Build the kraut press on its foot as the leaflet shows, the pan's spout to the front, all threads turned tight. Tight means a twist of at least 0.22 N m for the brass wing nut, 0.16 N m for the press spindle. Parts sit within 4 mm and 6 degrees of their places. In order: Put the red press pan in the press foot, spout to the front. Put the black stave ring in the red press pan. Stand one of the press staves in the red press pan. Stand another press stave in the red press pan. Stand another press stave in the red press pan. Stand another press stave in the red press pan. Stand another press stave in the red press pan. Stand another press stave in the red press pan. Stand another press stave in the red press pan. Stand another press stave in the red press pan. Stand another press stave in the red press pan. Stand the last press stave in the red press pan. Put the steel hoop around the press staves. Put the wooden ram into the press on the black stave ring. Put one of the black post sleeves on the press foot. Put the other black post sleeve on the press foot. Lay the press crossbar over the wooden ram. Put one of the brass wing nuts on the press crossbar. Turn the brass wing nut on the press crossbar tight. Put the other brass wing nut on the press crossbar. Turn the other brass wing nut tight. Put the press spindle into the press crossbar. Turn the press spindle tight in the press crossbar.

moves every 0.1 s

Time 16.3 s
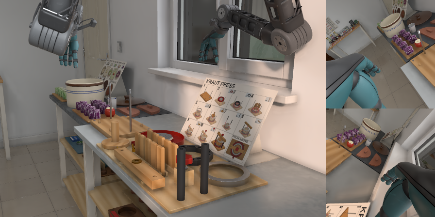C513 R551530623500600501451499587096t515488623i521606624m504606625r487607622e606504525 L408533580501600500549500413096t515512623i521394624m504394625r487393622e427502470

hold
hold
Li501500500r500511501
Li502500500m501500500r500542494
Li502500500m502500500r502563467
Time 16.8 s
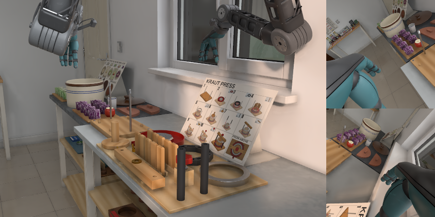C513 R551530623500600501451499587096t515488623i521606624m504606625r487607622e606504525 L408533580501600500549500413096t515512623i523395624m505394625r487425619e427502470

Lr503549448
Lr502521457
Lr501502478
Lr500500492
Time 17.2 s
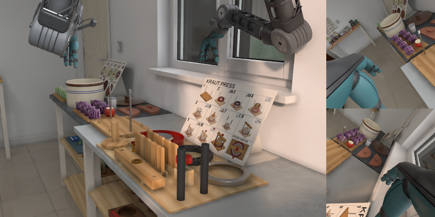C513 R551530623500600501451499587096t515488623i521606624m504606625r487607622e606504525 L408533580501600500549500413096t515512623i523394624m506394625r490460568e427502470

hold
hold
Ri501500500r500489501
Ri502500500m501500500r500458494
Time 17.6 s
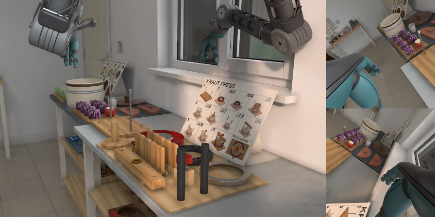C513 R551530623500600501451499587096t515488623i522605624m504606625r487598622e606504525 L408533580501600500549500413096t515512623i523394624m506394625r490460566e427502470

Ri502500500m502500500r502437467
Rm502500500r503451448
Rr502480459
Rr501497481
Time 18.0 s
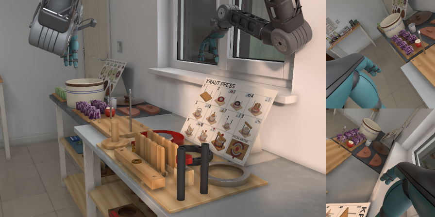C513 R551530623500600501451499587096t515488623i523606624m506606625r490540572e606504525 L408533580501600500549500413096t515512623i523394624m506394625r490460566e427502470

Rr500499493
Rt500501500i500499500m500499500r500500495
R496500498t500512501i500485501m500488500r500501496
R491500495
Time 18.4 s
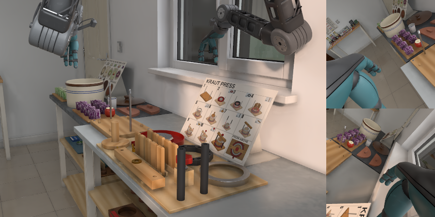C513 R550530622500600501451499587087t515495624i523595626m506599625r490540566e605504525 L408533580501600500549500413096t515512623i523394624m506394625r490460566e427502470

R482500490t500514501i501488500m500488500
R473500485t500512500i501489500m500488500
R472500484t500513500i500488500m500488500
R479499488t500513500i500488500m500488500
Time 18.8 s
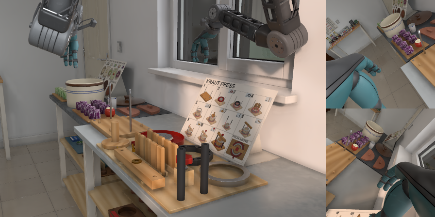C513 R540530616500600501451499587056t515511624i524580625m506584625r490540566e602506524 L407533580501600500550500413096t515512623i523394624m506394625r490460566e427502470

R489499494t500511500i500488500m500488500
R495500498t500510500i500489500m500488500
Rt500509500i500495500m500489500
Rt500502500i500496500m500495500
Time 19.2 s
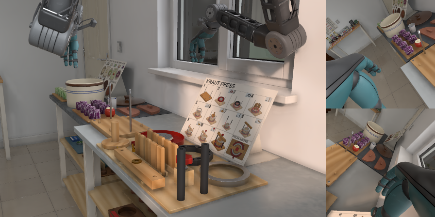C513 R538530615500600501451499587031t515523625i524569625m506569626r490540566e601507524 L408533580501600500549500413096t515512623i523394624m506394625r490460566e427502470

Rt500503500m500497500
R500499500t500504499i500497499m500497499 L500499500
R500494500t500503500i500499500m500499500e500494499 L500494500e500494500
R500486500t501507499i499497500m500496499r500500499e500486499 L500486500e500486500
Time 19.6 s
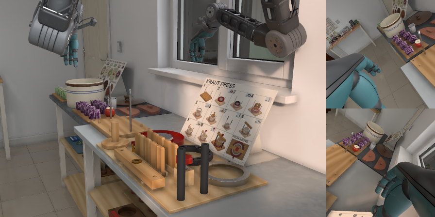C513 R538528615500600501451499587025t515526624i524566625m506567625r490540566e601506524 L408531580501600500549500413096t515512623i523394624m506394625r490460566e427501470

R500480500t500500501i500501500m501500500r500499500e500480499 L500480500e500480500
R500480500t500499500i500501500m500501500r500500501e500479499 L500480500e500479500
R500484500r500500501e500483499 L500484500e500483500
R500492500e500491499 L500492500e500491500
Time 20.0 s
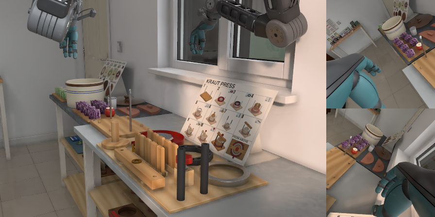C513 R538520616500600501451499587025t515527624i524567625m506567625r490540566e600498524 L407523580501600500550500413096t515512623i523394624m506394625r490460566e427493470

hold
hold
hold
hold
R499505494 L503502494500502500500t500490501i500514501m500511500
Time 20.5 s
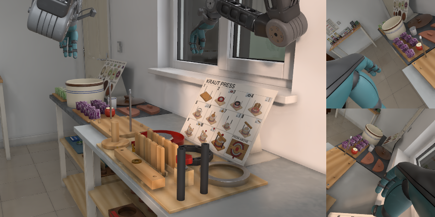C513 R538520615500600501451499587026t515526624i524567625m506567625r490540566e600498523 L408523580501600500549500413096t515512623i523394624m506394625r490460566e427492470

R497513486 L507505487500505500500t500488501i500515501m500512500
R493524474 L513512474500508500500t500486501i500512500m500512500
R491531466 L518516465500512500500t500488500i501511500m500512500
R490536459 L522520456500515500500t500488500i501512500m500512500
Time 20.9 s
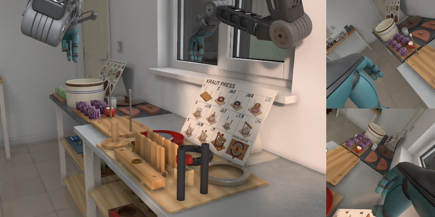C513 R536529606500600501451500587026t515526624i524567625m506567625r490540566e601499514 L413527571501600500539500408070t515496625i523412625m506409625r490460566e426496459

R491535457 L524520454500516500500t500488500i500512500m500512500
R491534455 L525520453500516500500t500489500i500512500m500512500
R491533455 L524521453500516500500t500490500i500512500m500512500
R491532453 L524521453499516500500t500491500i500505500m500511500
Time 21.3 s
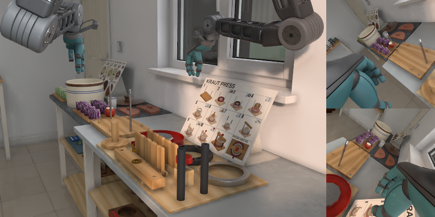C513 R532544587500600501451499587026t515526624i524567625m506567625r490540566e602500496 L423536551500600501517501401040t515482625i524429626m506426625r490460566e425497437

R491530453 L525521453499516500500t500492500i500504500m500505500
R492529452 L525521453500516499500t500497500m500504500
R493528451e503489464 L524521453500516499500i500501500m500501500
R493526449e509486471 L524521453500516500500t500495499i499504499m500504499
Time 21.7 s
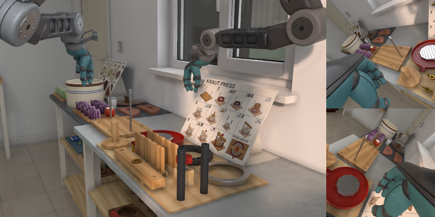C513 R529556567500600501451499587026t515526624i524567625m506567625r490540566e602496479 L434544531500600500493500400029t515476625i524432626m506432625r490460566e422492418

R494524450e513485478 L525521453500516500500t500499500i500501500m500501500
R494522449e509485476 L525521453499516500500t500499500
R495520452e507487479 L524521453499516500500
R496515463e505490484 L524521453500516500500i500499500
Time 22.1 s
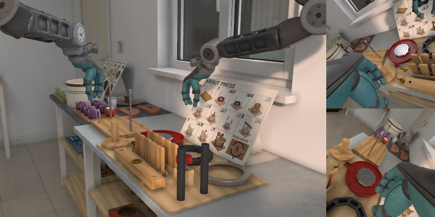C513 R527566546500600501451500587026t515526624i524567625m506567625r490540566e606490470 L445553511500600500470500405025t515474624i524433626m506433625r490460566e418483404

R498510476e505494493 L525521453500516499500
R499504488e503497498 L525520454500517500500
Re502499500 L524520454500516500500
R500500500499500500500 L523520455499515500500
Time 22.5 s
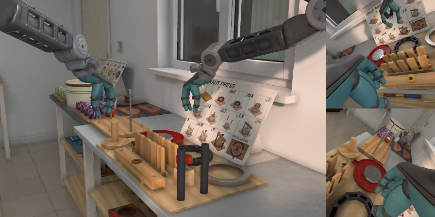C513 R526568539500600501451499587026t515526624i524567625m506567625r490540566e607489467 L456561492500600501449501414026t515474624i524433625m506433625r490460566e413473397

L521518459499514500500
L516513470500511500500
L510508481500506499500
L504504492499503499500
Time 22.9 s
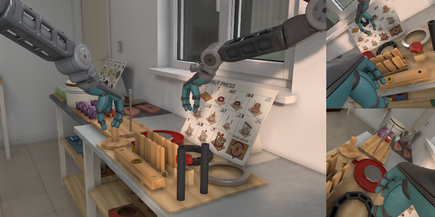C513 R526568539500600500451500587026t515526624i524567625m506567625r490540566e608489468 L463567478500600501436500423026t515474624i524433625m506433625r490460566e411469395

L501501498
hold
hold
hold
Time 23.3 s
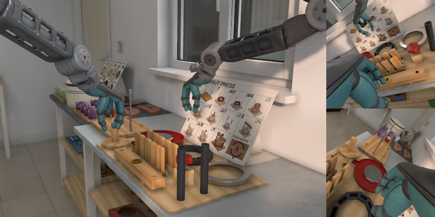C513 R526568539500600500451500587026t515526624i524567625m506567625r490540566e608489468 L463567478500600500435500424026t515474624i524433625m506433625r490460566e410469395

B504500495
B511500486
B519500475
B527500466
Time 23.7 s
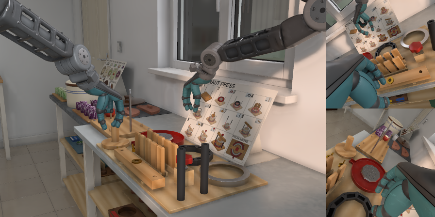C513 R527568543500600500454500589026t515526624i524567625m506567625r490540566e606489468 L462567483500600500432500426026t515474624i524433625m506433625r490460566e406469403

B535501456
B543503448
B550505440
B556508433
